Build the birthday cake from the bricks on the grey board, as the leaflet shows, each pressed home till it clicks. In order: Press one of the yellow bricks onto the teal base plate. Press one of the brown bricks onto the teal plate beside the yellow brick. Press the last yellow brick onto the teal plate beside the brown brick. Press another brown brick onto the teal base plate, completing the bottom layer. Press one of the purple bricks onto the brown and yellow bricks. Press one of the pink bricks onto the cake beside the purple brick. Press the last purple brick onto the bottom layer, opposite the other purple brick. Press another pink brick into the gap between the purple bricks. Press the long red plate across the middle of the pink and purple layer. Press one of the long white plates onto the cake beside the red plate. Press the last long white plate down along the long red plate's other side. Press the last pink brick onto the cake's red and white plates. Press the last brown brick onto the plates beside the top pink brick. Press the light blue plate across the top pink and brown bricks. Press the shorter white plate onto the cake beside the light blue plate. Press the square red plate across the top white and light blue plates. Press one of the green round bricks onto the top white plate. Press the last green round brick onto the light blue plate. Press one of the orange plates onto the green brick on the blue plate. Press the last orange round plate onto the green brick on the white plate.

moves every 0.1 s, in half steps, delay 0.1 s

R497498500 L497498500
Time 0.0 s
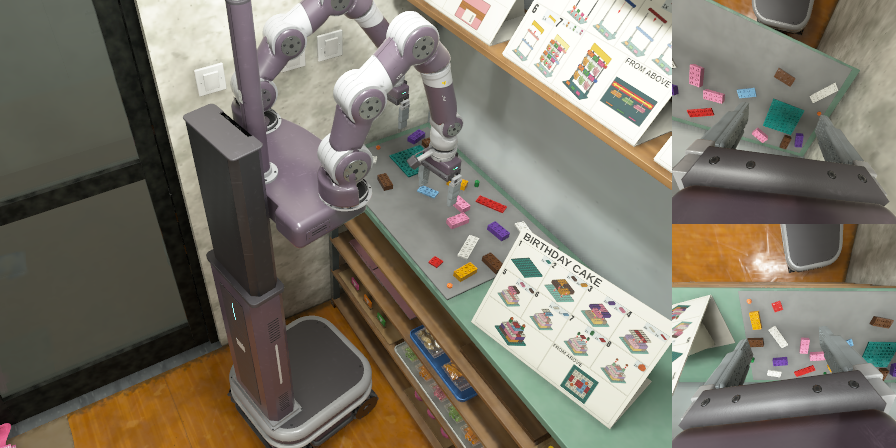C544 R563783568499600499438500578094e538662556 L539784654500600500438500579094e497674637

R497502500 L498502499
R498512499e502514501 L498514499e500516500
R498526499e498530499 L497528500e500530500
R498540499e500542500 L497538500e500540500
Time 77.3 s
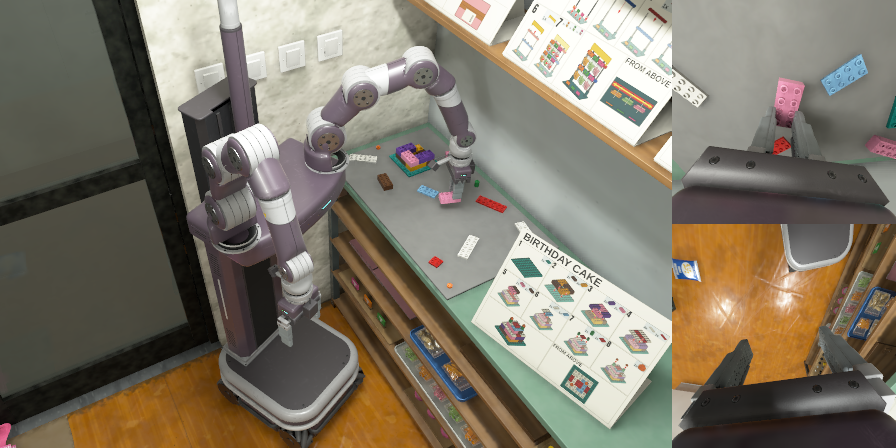C544 R473816486499600501562500578094e455696509 L589833626501600499492501600025e553717620

L467478612504562502500
L466478609504560502500
L466478609502560501500
L468478610502560501500
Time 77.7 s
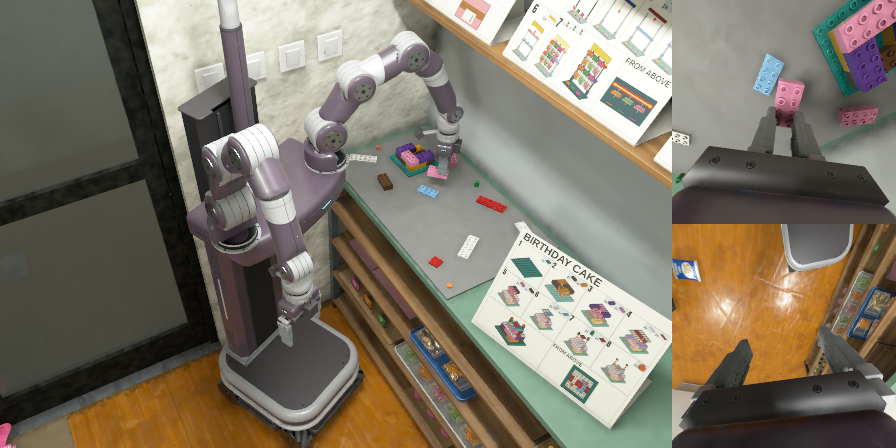C544 R473816486499600501562500578094e455696509 L583829650501600499538500593025e547714634

L467486612504560502500
L467494612504560502500
L471502603502556501500
L474506591502550501500
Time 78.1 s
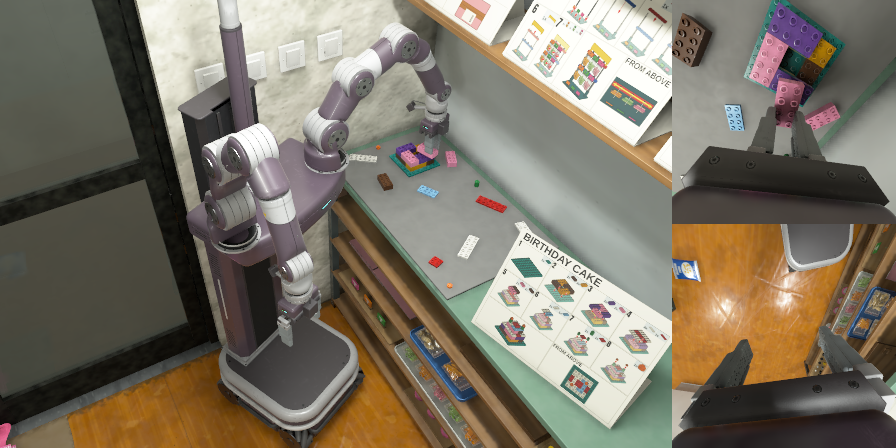C544 R473816486499600501562500578094e455696509 L576827673500600499574501567025e541714647

L478506569503538499500
L485506546503526499500
L491506522
L497504507502504501500
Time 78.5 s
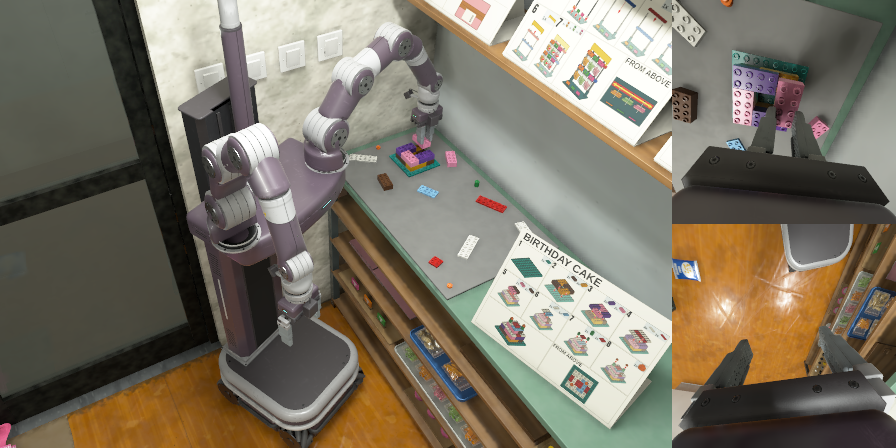C544 R473816486499600501562500578094e455696509 L573829686500600499588500547025e538718656

L498502499
hold
hold
hold
L498502499
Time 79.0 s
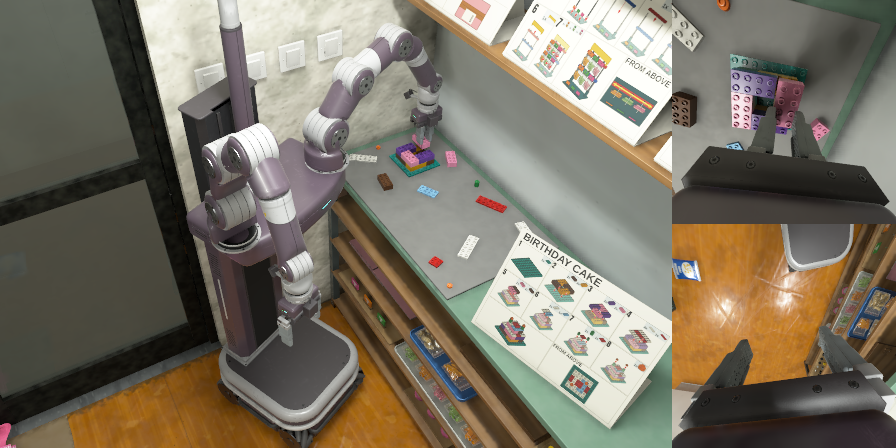C544 R473816486499600501562500578094e455696509 L573830686500600500589500546025e538719657

L498510499
L498518499
L499520497501498498500
L498518495
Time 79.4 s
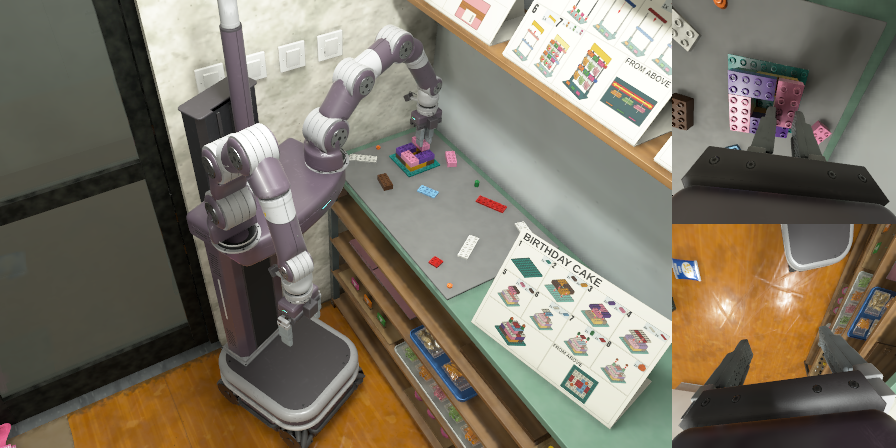C544 R473816486499600501562500578094e455696509 L572833686500600500589500546025e539720657

L497512492
L498506495
L497504497
hold
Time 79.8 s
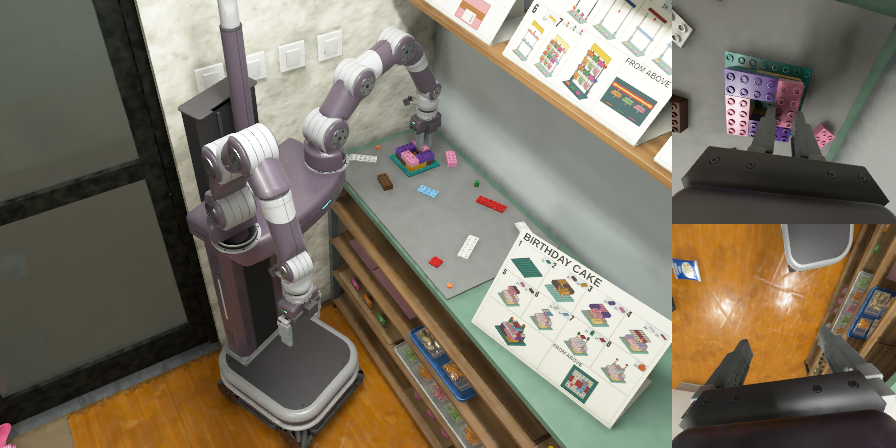C544 R473816486499600501562500578094e455696509 L572835685500600500588499547025e540722657

hold
hold
L498508499
L498518499
L498526499
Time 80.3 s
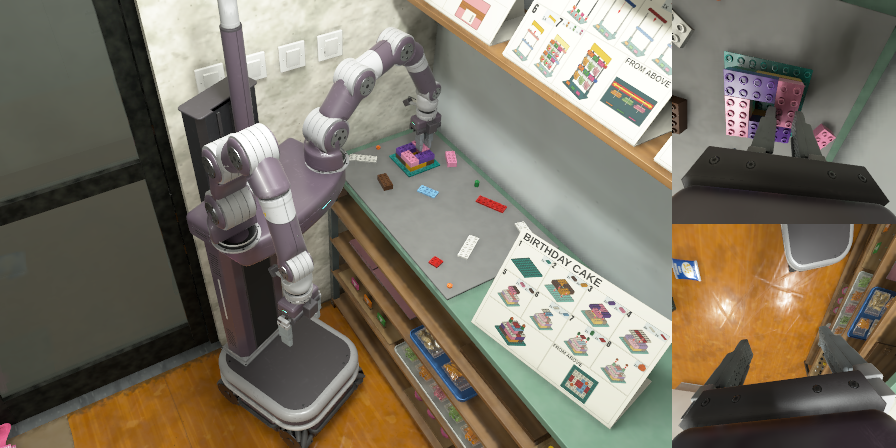C544 R473816486499600501562500578094e455696509 L572836685500600500588499547025e540723658

L498532499
L498530499497500501500
hold
hold
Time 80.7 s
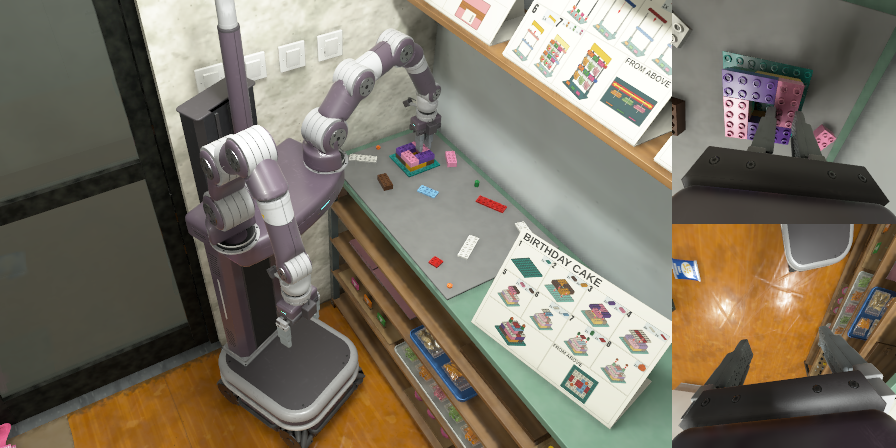C544 R472817485499600501562500578094e455696509 L572837685501600501588499547025e541724658

L499532497497500501500
L499534497
L499536497496500500500
hold
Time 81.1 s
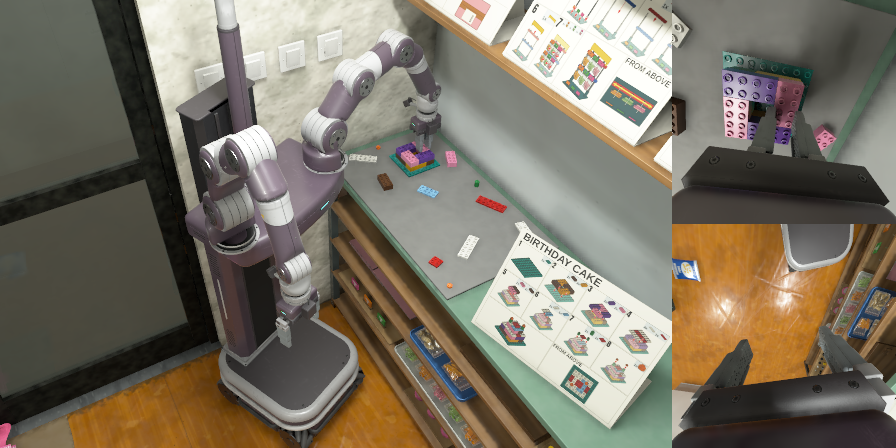C544 R472817485500600501562500578094e455696509 L572837685501600500588499547025e541724658

hold
hold
L498516499
L498502499499500502510
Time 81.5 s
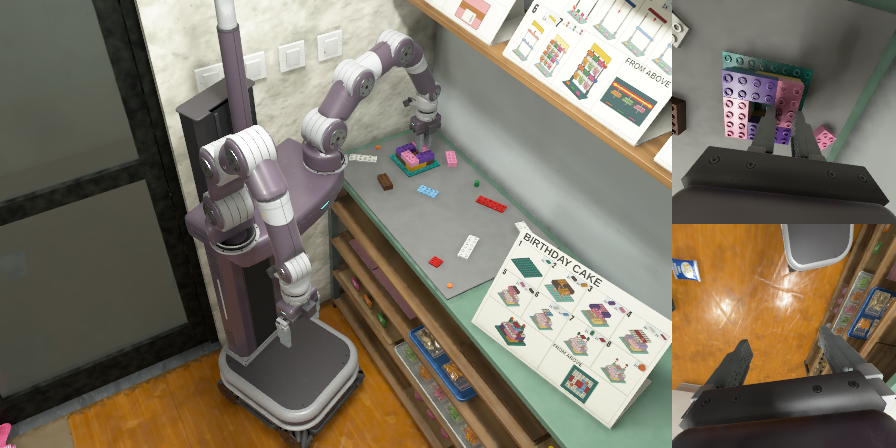C544 R472817485500600501562500578094e455696509 L572837685501600500589499547025e541725659

L498498499499500502509
hold
hold
hold
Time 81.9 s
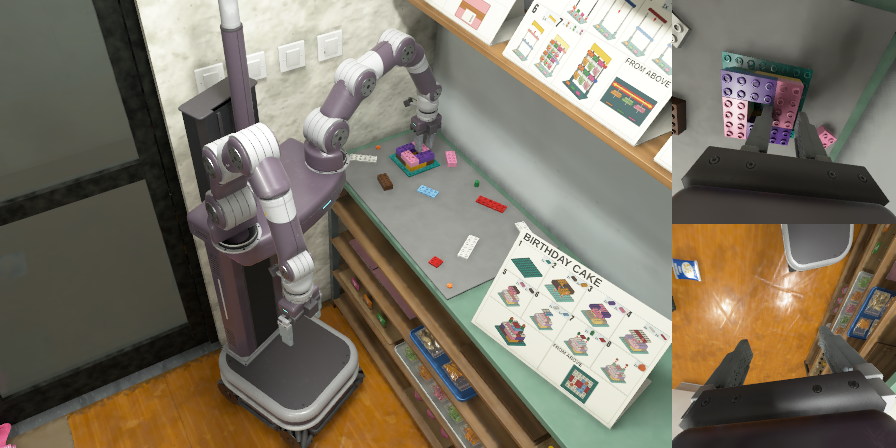C544 R473816486499600501562500578094e455696509 L573837686500600499589501546034e540724658

hold
hold
L498480499
L502464494
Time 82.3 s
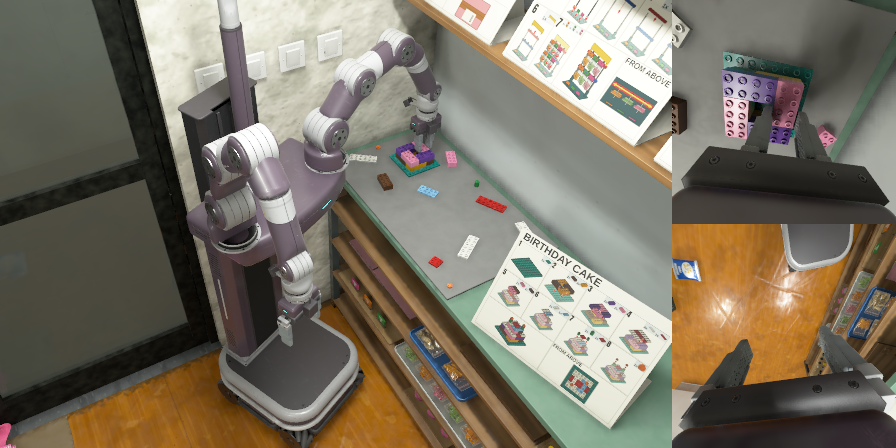C544 R473816486499600501562500578094e455696509 L572836685500600499589501546034e540724658

L516468476500494500500
L535482452500490500497
L556496428500486500500
L572506409500482500500
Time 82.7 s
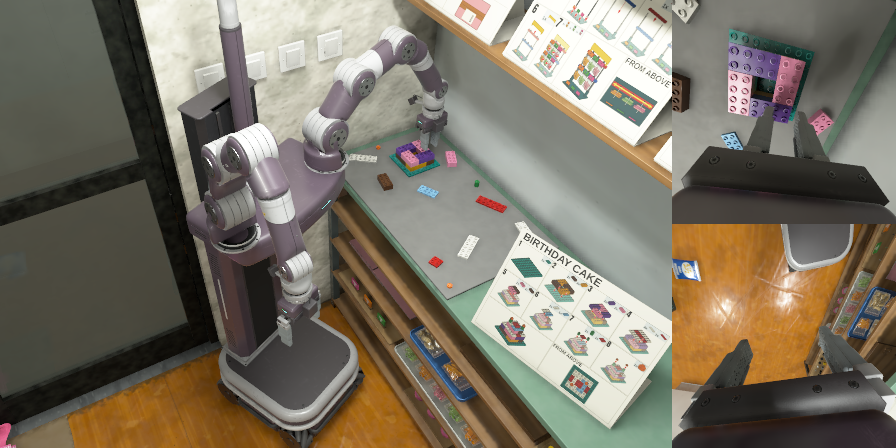C544 R473816486499600501562500578094e455696509 L578831678500600500586500551031e541720654

L577510402498480499500
L578510400499480497500
L577508402499480497500
L578508400499478497500
